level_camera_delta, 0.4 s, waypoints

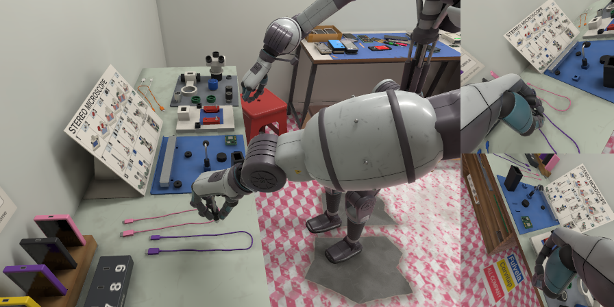R 92 576 1017, 2 96 29, -82 18 -55, 0, tips 24 49 132, 28 67 134, 9 56 78. L -38 566 434, 0 100 0, 94 0 -34, 5, tips 21 -44 152, 33 -68 154, 9 -71 154. Base. Camera 1478, 0 65 76, 100 1 0

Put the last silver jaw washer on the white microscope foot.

R410480490491515501500t501503498i501497498m500500500 L500499500500499500495t501477491i497514494m500511494 B500500500
